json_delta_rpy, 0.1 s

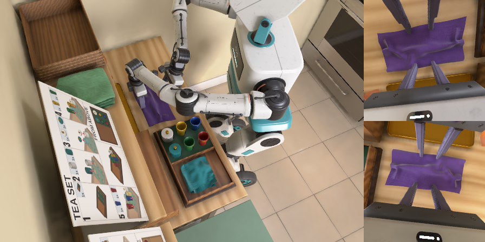R 443 -57 32, 34 12 -93, 33 -94 0, 48. L 556 -22 29, 0 -1 -100, -33 95 0, 48. Base. Camera 437 776 1230, -5 -49 -87, -100 7 3

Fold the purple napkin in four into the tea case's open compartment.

{"right": {"position": {"x": -0.2, "y": -0.1, "z": -3.0}}, "left": {"position": {"x": 0.0, "y": 0.3, "z": -3.1}}}
